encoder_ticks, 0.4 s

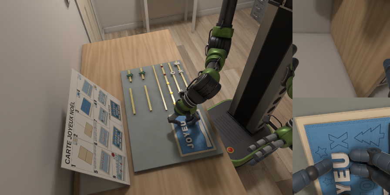R joints -40 23 84 -35 -84 -125, 556 87 18, 3 -1 -100, -94 33 -3, 22, tips 0 -20 130, 12 19 131, -12 19 131. L joints 35 -10 134 18 -99 -31, 492 371 144, 94 -5 -34, -34 2 -94, 126, tips 0 75 145, 12 -74 147, -12 -74 147. Torso joints 611. Base. Camera 869 469 776, -25 -61 -76, -88 47 -9
1598,2313,3006,1652,1093,627,22,0,-20,130,12,19,131,-12,19,131,2449,1931,3576,2256,921,1693,126,0,75,145,12,-74,147,-12,-74,147,611,0,0,2048

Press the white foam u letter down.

1600,2323,3017,1688,1049,610,23,0,-20,130,12,19,131,-12,19,131,2449,1931,3576,2256,921,1693,126,0,75,145,12,-74,147,-12,-74,147,611,0,0,2048
